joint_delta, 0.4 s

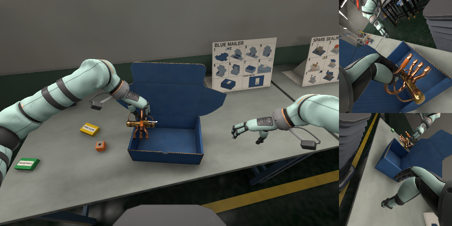R joints 25 88 -29 122 123 -60 -22, 364 -277 1011, 1 0 -100, 34 94 0, 66, tips 12 0 105, 18 78 106, 3 79 105. L joints 58 52 -43 105 122 -88 -9, 431 103 1048, 0 0 -100, 3 100 0, 0, tips 15 -37 102, 17 -44 104, 5 -39 103. Torso joints 315. Base. Head 0 45. Camera 104 -1 1443, 66 0 -75, 0 -100 0

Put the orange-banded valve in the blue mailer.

R499500500500499501499499t500500500i500499500m500500500 L439423478459407533441500t498479489i499518491m499506496 B500500500
